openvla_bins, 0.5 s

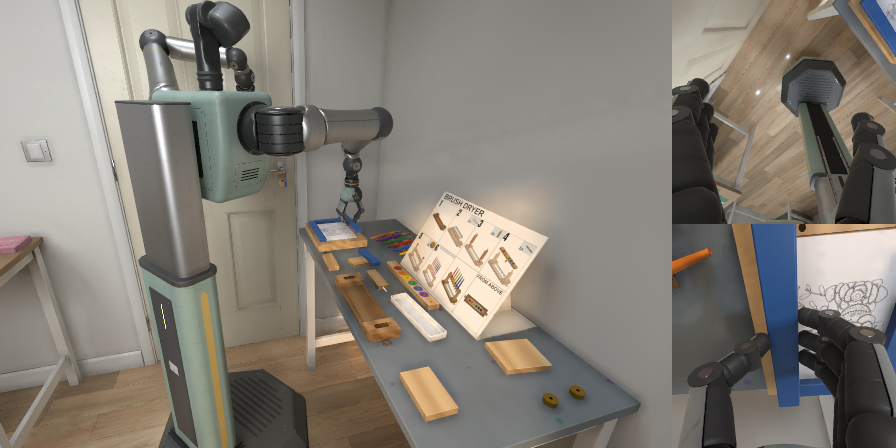R 59 -18 1431, -3 93 36, -96 8 -28, 23, tips 0 -21 144, 23 20 146, 0 20 147, -23 20 147. L -351 -341 1380, -1 93 36, 80 22 -55, 126, tips 0 76 145, 23 -74 147, 0 -74 147, -23 -74 147. Base. Camera 575, 1 -93 -36

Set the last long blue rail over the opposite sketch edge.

134 137 142 129 128 127 16 128 128 128 128 128 128 128 127 127 128 127 127 128 128 128 128 128 128 255 128 128 128 128 128 128 128 128 128 128 128 128 128 128 128
